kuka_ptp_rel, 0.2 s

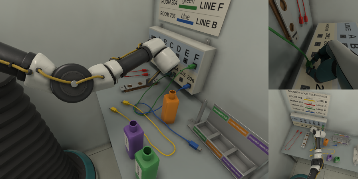R joints 37 33 59 63 -53 -100, 646 -480 95, 63 -32 -71, 52 85 7, 2, tips 18 35 123, 16 59 125, 6 45 63, -10 43 56, -22 42 51. Torso joints 402. Base. Camera 54 -666 442, 65 46 -60, 56 -83 -2

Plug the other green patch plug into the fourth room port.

PTP_REL {A1 0.51, A2 -0.14, A3 -0.70, A4 -0.02, A5 -0.02, A6 -0.39}
GRIP(0.0)
